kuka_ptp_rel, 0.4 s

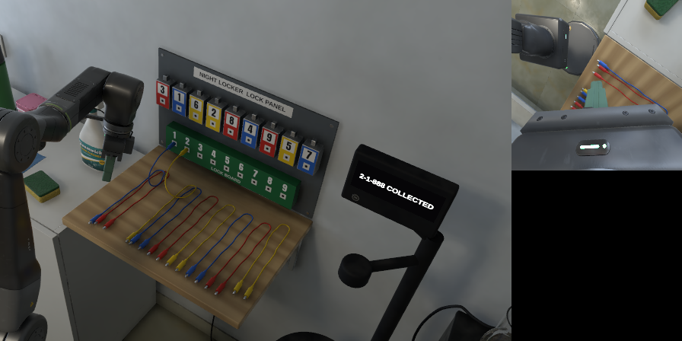R joints 5 23 74 8 100 -109, 462 -72 1005, -28 16 -95, 94 26 -23, 0. Torso joints 320. Base. Camera -433 -445 1858, 76 1 -65, 12 -99 12

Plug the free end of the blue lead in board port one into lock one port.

PTP_REL {A1 -2.48, A2 6.47, A3 0.80, A4 3.18, A5 1.97, A6 -37.33}
